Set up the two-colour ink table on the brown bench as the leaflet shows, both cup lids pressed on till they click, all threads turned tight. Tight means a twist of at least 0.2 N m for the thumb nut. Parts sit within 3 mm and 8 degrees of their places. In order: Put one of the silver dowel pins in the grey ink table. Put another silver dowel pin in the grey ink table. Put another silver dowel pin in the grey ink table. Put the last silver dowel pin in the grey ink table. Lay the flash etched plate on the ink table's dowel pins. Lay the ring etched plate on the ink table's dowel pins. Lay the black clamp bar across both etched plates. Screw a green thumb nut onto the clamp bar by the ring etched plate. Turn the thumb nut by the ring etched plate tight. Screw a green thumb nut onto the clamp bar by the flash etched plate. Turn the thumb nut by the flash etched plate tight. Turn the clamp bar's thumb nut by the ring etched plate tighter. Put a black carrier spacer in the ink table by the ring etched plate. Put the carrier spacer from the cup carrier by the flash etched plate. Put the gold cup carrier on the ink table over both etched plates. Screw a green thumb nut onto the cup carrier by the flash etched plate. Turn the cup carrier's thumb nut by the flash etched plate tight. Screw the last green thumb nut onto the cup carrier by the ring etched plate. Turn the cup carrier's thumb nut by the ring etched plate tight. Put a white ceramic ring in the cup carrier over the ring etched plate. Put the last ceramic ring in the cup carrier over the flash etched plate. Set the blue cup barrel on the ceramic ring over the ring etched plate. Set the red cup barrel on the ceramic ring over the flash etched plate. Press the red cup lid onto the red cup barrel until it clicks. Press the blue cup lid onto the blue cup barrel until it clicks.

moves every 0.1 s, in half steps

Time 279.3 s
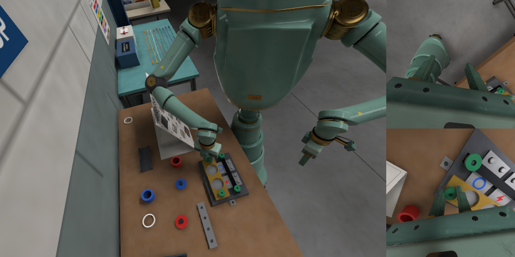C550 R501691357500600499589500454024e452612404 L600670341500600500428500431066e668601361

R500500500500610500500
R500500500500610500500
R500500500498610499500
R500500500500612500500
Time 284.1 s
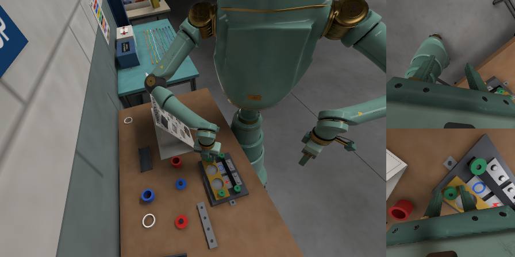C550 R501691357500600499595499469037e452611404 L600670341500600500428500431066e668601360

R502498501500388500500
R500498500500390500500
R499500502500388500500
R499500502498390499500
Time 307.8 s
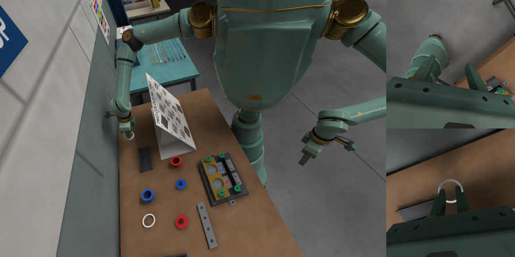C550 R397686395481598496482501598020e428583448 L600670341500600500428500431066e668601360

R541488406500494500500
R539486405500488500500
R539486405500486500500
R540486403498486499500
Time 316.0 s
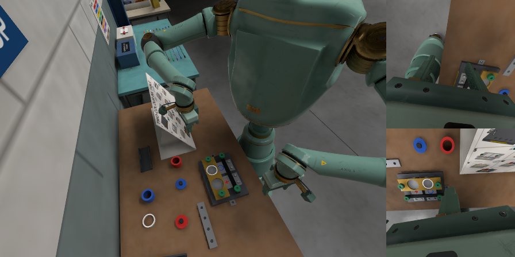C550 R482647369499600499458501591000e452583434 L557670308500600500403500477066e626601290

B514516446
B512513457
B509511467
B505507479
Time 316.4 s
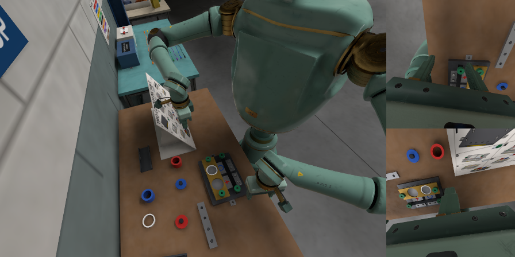C550 R478647374499600499471501596000e457583443 L544670304500600500400500491066e609601277

B502503491
B500503492
B500506484
B500511472
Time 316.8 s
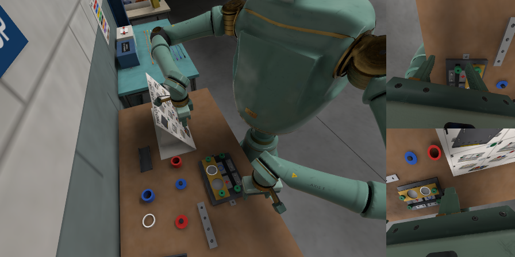C550 R478647377499600499474501597000e460583446 L541669304500600500400500495066e605601273

B500516460
B501520449
B501523440
B501525435
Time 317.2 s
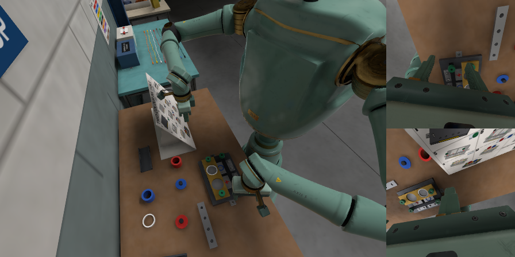C550 R480647384499600499489501599000e473583456 L532670303500600500400500510066e591601264

B501528429
B501530424
B502530424
B502529425
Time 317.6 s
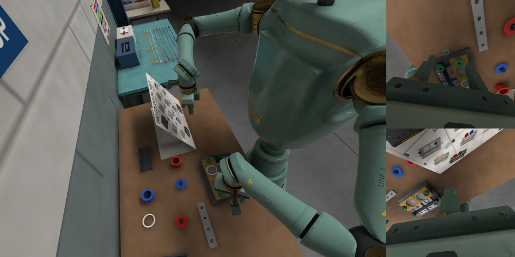C550 R486647396499600499512501599000e495583467 L518670304500600500405500532066e566601253

B502528428
B501527432
B501524440
B501521447
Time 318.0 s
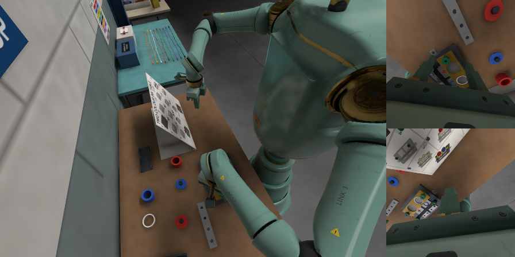C550 R493647404499600500532501595000e516583473 L505670309500600500414500551066e542601249

B500517456
B500512468
B500507480
B500503491
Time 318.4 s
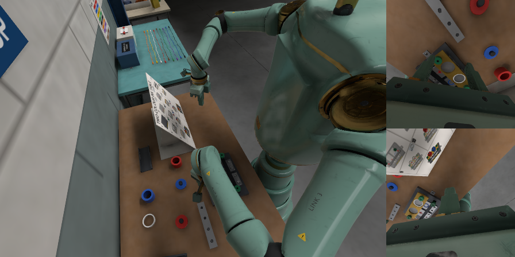C550 R497647408499600500541501591000e527583474 L500670312500600500419500559066e530601248

B499503493
B496505484
B492508471
B490512460
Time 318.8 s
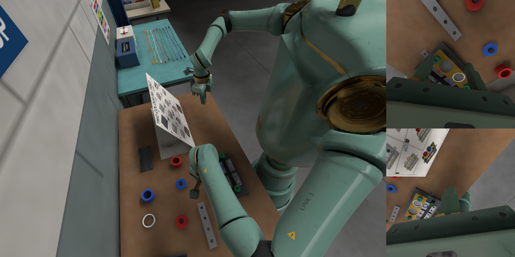C550 R500647410499600500545501589000e535583475 L498670314500600500422500563066e526601249

B488516450
B485519440
B484521432
B483522427
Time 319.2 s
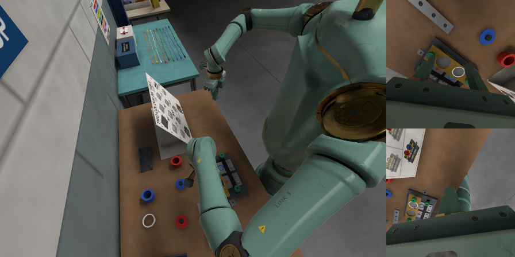C550 R514647416499600500559501581000e561583474 L497670321500600500433500574066e512601253

B482523425
B481524424
B482524426
B483523428
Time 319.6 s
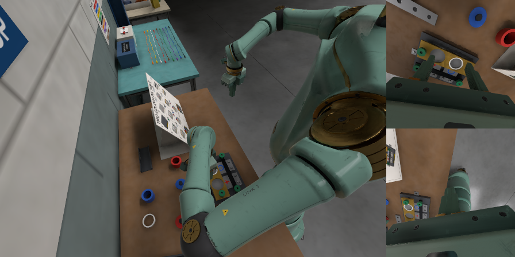C550 R537647421499600500578501563000e594583466 L497670333500600500455500589066e496601263

B484521433
B486518441
B488515449
B490512460
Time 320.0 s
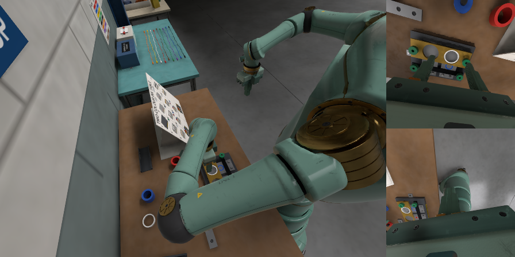C550 R553647421499600501587501549000e618583455 L498670341500600500470500595066e484601273

B492509471
B496505484
hold
hold
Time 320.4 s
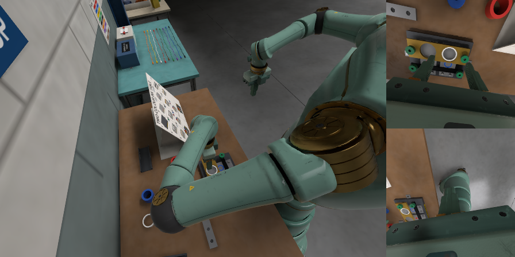C550 R560647419499600501591501542000e625583450 L499670344500600500477500597066e481601276

hold
hold
hold
hold
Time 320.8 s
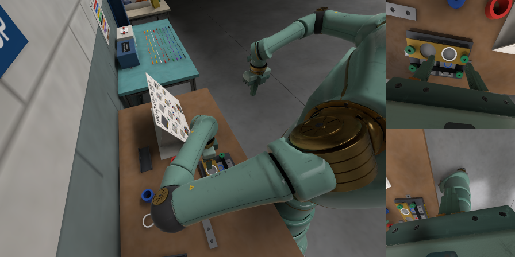C550 R559647420499600501591501542000e625583450 L499670344500600500477500597066e481601276

hold
L484504487500502500460
L465512472500504500460
L446518456500504500460
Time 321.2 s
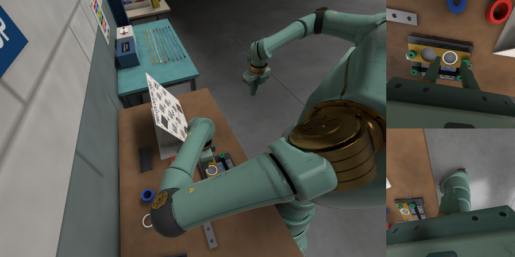C550 R559647420499600501591501542000e625583450 L495671342500600500479500598027e481600273

L432522446500506500473
L425524442500506500500
L421526440500506500500
L419526436500508500500
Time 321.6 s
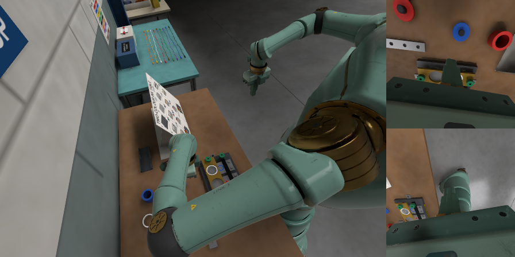C550 R559647420499600501591501542000e625583450 L479676329500600500483500599000e483596262

L420524437502508501500
L420526437501508503500
L420526437499506502500
L420524437500506500500
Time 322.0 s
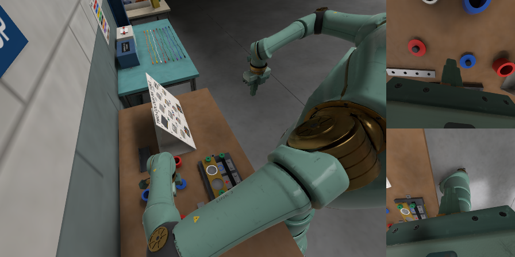C550 R559647420499600501591501542000e625583450 L461682315500600500488500599000e485594256

L422526438500508500500
L422528438499508502500
L422528438501508503500
L433532447502506501500
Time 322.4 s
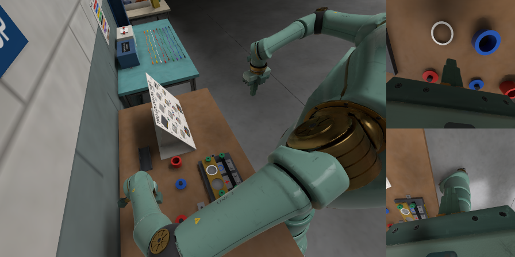C550 R559647420499600501591501542000e625583450 L444688302500600500494500600000e485596256

L444536457500506500500
L466534474
L484528487499502502500
L495516497
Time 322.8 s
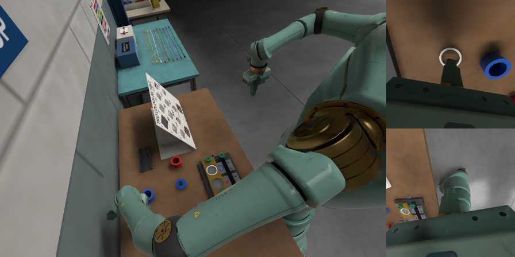C550 R559647420499600501591501542000e625583450 L435695295501600501497499600000e485601261

hold
hold
hold
hold
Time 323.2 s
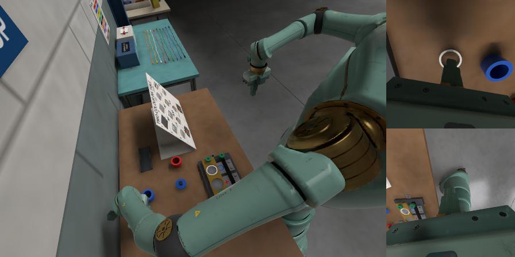C550 R559647420499600501591501542000e625583450 L435696295500600500497500600000e485602261

hold
L503508499
L503516499
L503520499
L501520498
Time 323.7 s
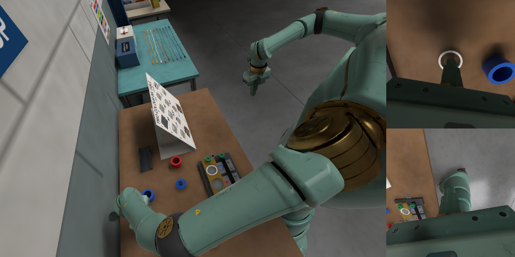C550 R559647420499600501591501542000e625583450 L435699295500600500497500600000e486603263

L500512500
hold
hold
hold
hold
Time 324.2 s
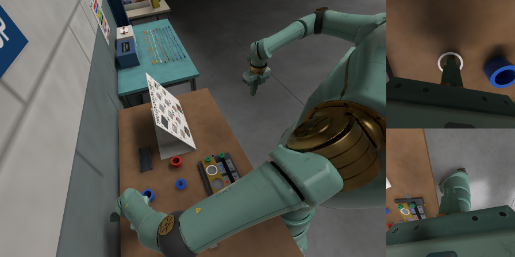C550 R559647420499600501591501542000e625583450 L435701295500600500497500600000e486605264

L501500498500502500525
hold
hold
hold
L502496501
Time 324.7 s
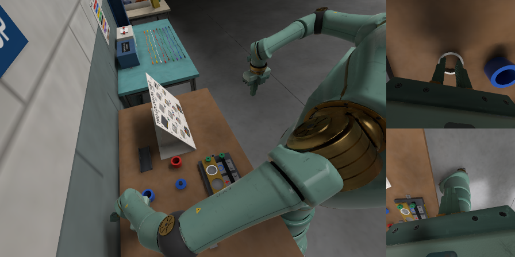C550 R559647420499600501591501542000e625583450 L435701295500600500498500600022e486605264

L502482501500502500500
L505464503500506500500
L522450510502510501500
L540442518500512500500
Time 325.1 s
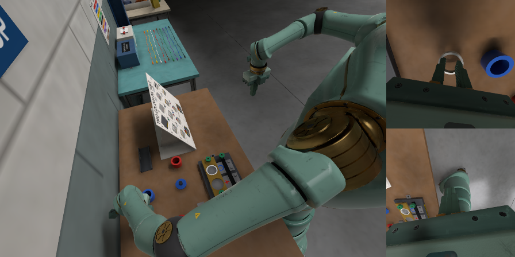C550 R559647420499600501591501542000e625583450 L436696296500600501501499600022e486600259

L562452528500514500500
L579468535500516500500
L588484540501516498500
L591494542501516498500e499488493
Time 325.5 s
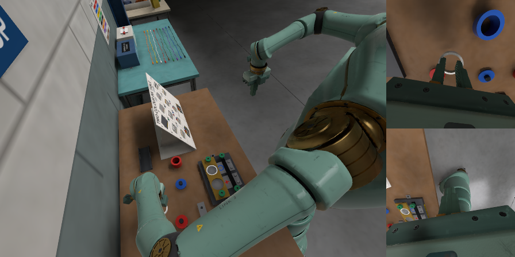C550 R559647420499600501591501542000e625583450 L453687303499600501514500599021e487593251

L594496541501516498500e498494499
L591496542501516498500e501506503
L594498541499518497500
L594498541500518500500
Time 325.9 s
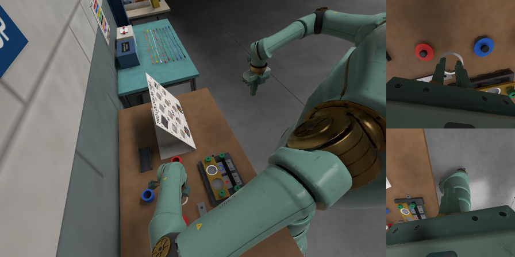C550 R559647420499600501591501542000e625583450 L473686312499600500526500596021e486594252

L591496542500516500500
L593496543501516498500
L592498540501516498500
L589500538500516500500
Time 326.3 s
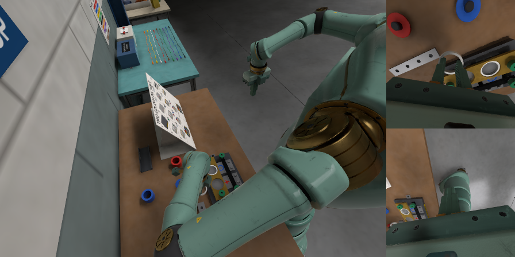C550 R559647420499600501591501542000e625583450 L493686321499600501538500592021e487600256

L579504535500514500500
L566508530500512500500
L546514521500510500500
L525516512500506500500
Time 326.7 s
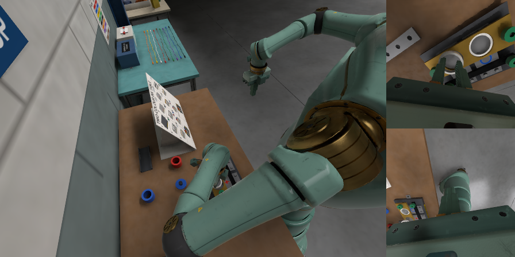C550 R559647420499600501591501542000e625583450 L507687328499600501546500589021e488607263

L512510502
L503502499
L500500500
hold
hold
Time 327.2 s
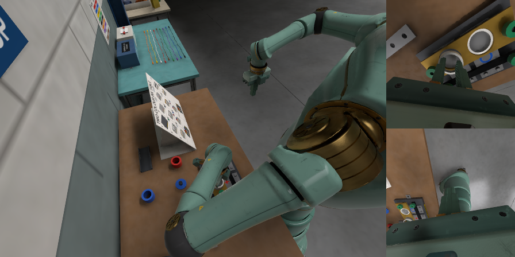C550 R559647420499600501591501542000e625583450 L509689328499600500548500588021e488609264

hold
L499504497498500499500
L498508499
L500510500
L500510500
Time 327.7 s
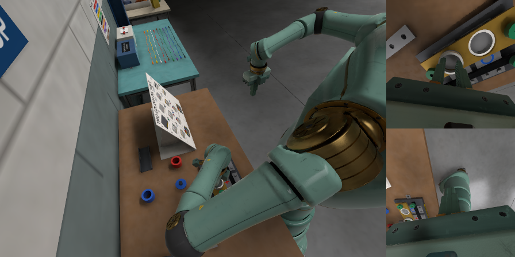C550 R559647420499600501591501542000e625583450 L509691328499600500548501588021e488610265

L500508500
L501508498
L501508498
L501512498
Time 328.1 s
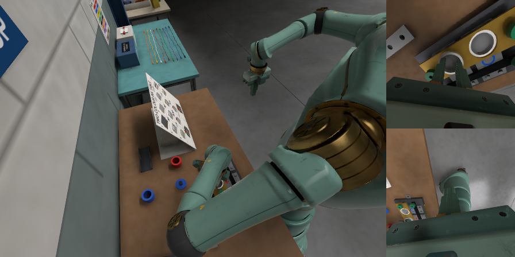C550 R560647420499600501591501542000e625583450 L509692328499600500548501588021e489610265

L500500500
L500498500
hold
hold
